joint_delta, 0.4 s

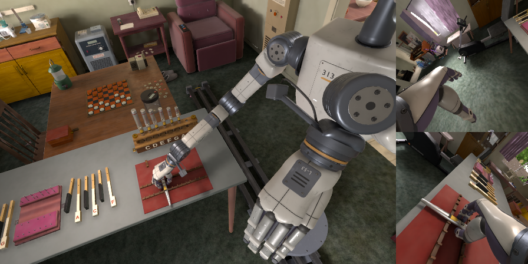R joints 10 31 -10 68 12 -39 32, 559 -452 829, 6 -2 -100, 92 -38 6, 21, tips 15 29 124, 24 64 125, 6 65 125, -10 40 66, -22 39 59. L joints 105 30 -72 97 72 -98 63, 573 88 1416, 0 0 -100, -100 0 0, 96, tips 15 12 123, 21 -106 124, 4 -106 125, -13 -107 122, -28 -104 102. Torso joints 897. Base. Camera 748 147 1816, -40 -55 -74, -74 67 -10

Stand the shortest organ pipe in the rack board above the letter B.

R502498500494497505500492t501504500i500493500m500494500r500500500l500500500
